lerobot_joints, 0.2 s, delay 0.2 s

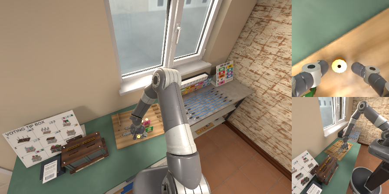R joints 3 54 22 116 -62 25 -8, 494 134 38, 0 0 -100, 40 92 0, 38, tips 0 -32 176, 30 125 157, 0 29 178, -30 125 157. Torso joints 871. Base. Camera 21 144 964, 71 -11 -70, -15 -99 0
{"j1.pos": 2.6, "j2.pos": 54.1, "j3.pos": 21.9, "j4.pos": 115.7, "j5.pos": -61.9, "j6.pos": 24.6, "j7.pos": -8.1, "grip.pos": 25, "thumb_x.pos": 0.0, "thumb_y.pos": -31.9, "thumb_z.pos": 175.7, "index_x.pos": 30.3, "index_y.pos": 124.8, "index_z.pos": 157.0, "middle_x.pos": 0.0, "middle_y.pos": 28.9, "middle_z.pos": 177.8, "ring_x.pos": -30.3, "ring_y.pos": 124.8, "ring_z.pos": 156.9, "t1.pos": 870.8, "forward.pos": 0.0, "left.pos": 0.0, "turn_left.pos": 0.0}

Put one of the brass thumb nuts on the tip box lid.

{"j1.pos": 1.9, "j2.pos": 54.8, "j3.pos": 21.0, "j4.pos": 115.4, "j5.pos": -62.4, "j6.pos": 23.6, "j7.pos": -7.0, "grip.pos": 23, "thumb_x.pos": 0.0, "thumb_y.pos": -27.8, "thumb_z.pos": 175.7, "index_x.pos": 30.3, "index_y.pos": 124.7, "index_z.pos": 156.3, "middle_x.pos": 0.0, "middle_y.pos": 25.1, "middle_z.pos": 177.8, "ring_x.pos": -30.3, "ring_y.pos": 124.7, "ring_z.pos": 157.0, "t1.pos": 870.8, "forward.pos": 0.0, "left.pos": 0.0, "turn_left.pos": 0.0}
